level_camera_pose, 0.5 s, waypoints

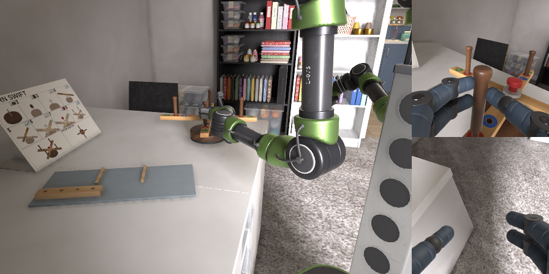R 499 365 1277, -17 71 69, 97 0 24, 59, tips 0 -39 145, 12 37 146, -12 37 146. L -3 329 1118, -51 8 86, 86 -1 51, 11, tips 0 14 145, 12 -14 146, -12 -14 146. Base. Camera 511, 0 37 93, 100 1 0
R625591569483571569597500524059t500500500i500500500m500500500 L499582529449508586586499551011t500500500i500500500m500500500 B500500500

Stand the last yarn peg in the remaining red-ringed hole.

R625591569483571569597500524060 L499585529449508586586499551000t500491497i500508497m500507497
